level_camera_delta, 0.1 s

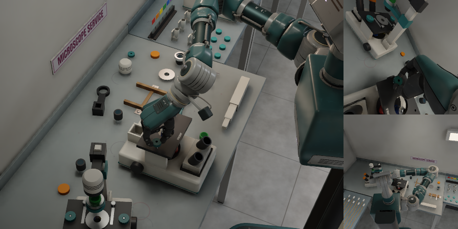R 9 1026 849, -1 100 1, -93 -1 -36, 9, tips 16 29 124, 16 62 125, 7 45 63, -10 43 56, -22 42 51. Base. Camera 1186, 4 73 68, 100 -5 0

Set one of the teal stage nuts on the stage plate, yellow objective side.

R500505500500500500491t502518494i502484494m500500501r500500500l500500500 B500500500
